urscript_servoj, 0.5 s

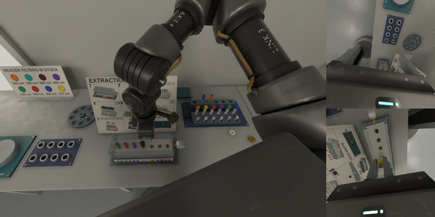R joints 115 5 -105 133 -64 10 147, 341 -57 196, 0 0 -100, -94 34 0, 15. L joints 156 49 -139 112 -83 38 -155, 420 420 380, 0 0 -100, 92 -39 0, 110. Torso joints 778. Base. Head -21 52. Camera 120 -26 627, 57 -22 -79, -36 -93 0
servoj([2.0022, 0.0824, -1.8278, 2.3152, -1.1212, 0.1725, 2.5603]) # right
rq_move(219) # right
servoj([2.7150, 0.8523, -2.4225, 1.9598, -1.4485, 0.6594, -2.7045]) # left
rq_move(0) # left
set_torso([0.778])
set_base([0.000, 0.000, 0.0000])
set_head([-0.3703, 0.9066])

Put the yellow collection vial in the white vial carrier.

servoj([1.8573, 0.0352, -1.9245, 2.2684, -1.1327, 0.0159, 2.5278]) # right
rq_move(228) # right
servoj([2.7165, 0.8528, -2.4216, 1.9623, -1.4488, 0.6598, -2.7024]) # left
set_base([0.000, 0.000, 0.0005])
set_head([-0.3686, 0.9058])
